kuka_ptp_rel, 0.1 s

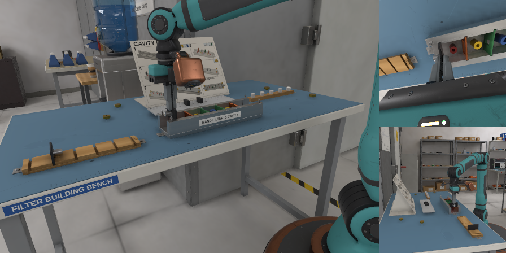R joints -63 -2 107 1 75 -137, 317 508 89, -1 0 -100, 34 -94 -1, 4. Camera -412 554 295, 93 -13 -36, -15 -99 -4

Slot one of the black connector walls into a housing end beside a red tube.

PTP_REL {A1 -0.06, A2 0.01, A3 0.23, A4 0.00, A5 -0.23, A6 0.06}
GRIP(0.0)
